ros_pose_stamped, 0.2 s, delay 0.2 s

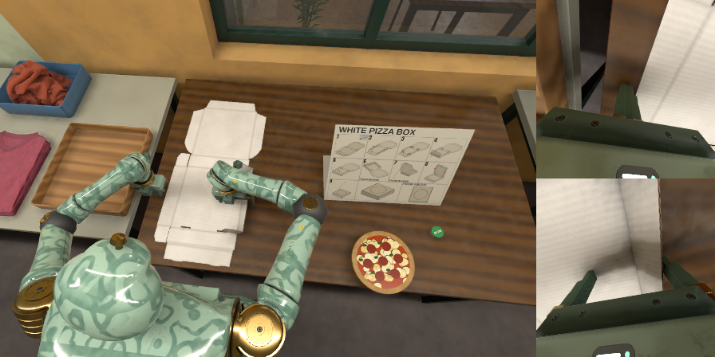R 498 -88 19, -1 -8 -100, -2 -100 8, 109. L 501 209 19, 0 0 -100, -1 -100 0, 0. Base. Camera 139 -273 997, 42 7 -90, 10 -99 -3
right_pose: {position: {x: 0.4976, y: -0.0881, z: 0.0195}, orientation: {x: 0.999, y: -0.010, z: -0.003, w: 0.039}}
right_gripper: {position: 0.1090}
left_pose: {position: {x: 0.5011, y: 0.2095, z: 0.0194}, orientation: {x: -1.000, y: 0.007, z: 0.002, w: 0.002}}
left_gripper: {position: 0.0000}
base: {forward: 0.0000, left: 0.0000, turn_left: 0.000}

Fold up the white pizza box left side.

right_pose: {position: {x: 0.4981, y: -0.0866, z: 0.0109}, orientation: {x: 0.999, y: -0.010, z: -0.003, w: 0.040}}
right_gripper: {position: 0.1100}
left_pose: {position: {x: 0.5001, y: 0.1879, z: 0.0120}, orientation: {x: -1.000, y: 0.006, z: 0.002, w: 0.004}}
base: {forward: -0.0001, left: 0.0001, turn_left: 0.001}
